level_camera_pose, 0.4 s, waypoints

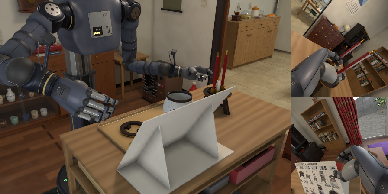R -95 293 620, 73 48 48, 56 -1 -83, 34, tips 15 23 125, 21 71 125, 4 71 125, -12 72 122, -28 74 109. L 313 438 1225, 65 7 -75, -75 -2 -66, 28, tips 15 -25 124, 23 -68 125, 6 -68 125, -10 -41 65, -22 -39 58. Base. Camera 618, 0 41 91, 100 -1 0
R476573405573548548556499417034t500500500i500500500m500500500r500500500l500500500 L578609556565507425425498434028t500500500i500500500m500500500r500500500l500500500 B500500500

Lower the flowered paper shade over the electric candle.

Rm500499500 L571608553539551423412497453028i500499500r500501501
